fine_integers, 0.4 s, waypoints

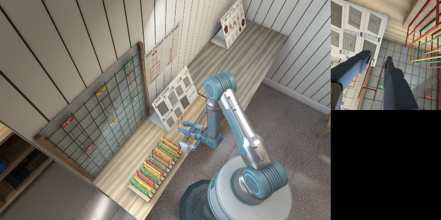R 488 -142 246, 85 0 -53, 1 100 1, 38. Base. Camera 263 392 1467, 27 -42 -87, -82 -57 2
48762,-14200,24605,139,21301,19,3774,0,0,0

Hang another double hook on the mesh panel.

54907,-365,25335,110,21267,22,2818,1,5,0
